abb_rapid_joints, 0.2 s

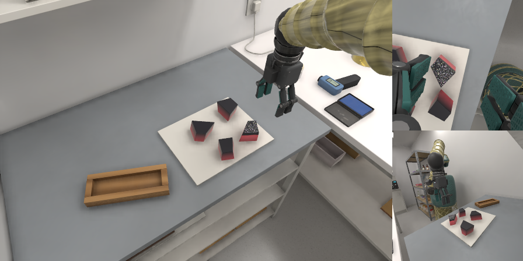R joints 157 -14 -21 106 24 -59 56, 682 -298 1039, 0 0 -100, -99 -11 0, 80. Torso joints 483. Camera 247 110 1568, 60 -22 -76, -37 -93 -2
MoveAbsJ [157.4,-14.3,-21.4,105.9,24.0,-59.4,55.7], vmax, fine, tool0;
g_MoveTo 79.8;
Set_torso [482.7];

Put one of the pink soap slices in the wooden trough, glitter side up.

MoveAbsJ [155.5,-14.6,-19.2,105.8,24.4,-56.7,70.1], vmax, fine, tool0;
